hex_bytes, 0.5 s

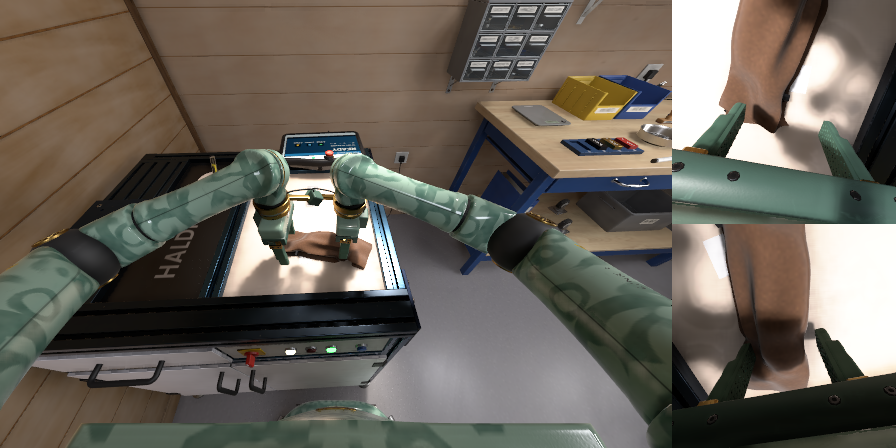R 19 461 343, -6 100 1, 3 0 100, 66. L -117 439 319, 5 100 0, -3 0 -100, 80. Base. Head 0 49. Camera 1388, 0 75 66, 100 0 0

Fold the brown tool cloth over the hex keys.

7E57E86768008008005D680080080080080080044F800800800800800
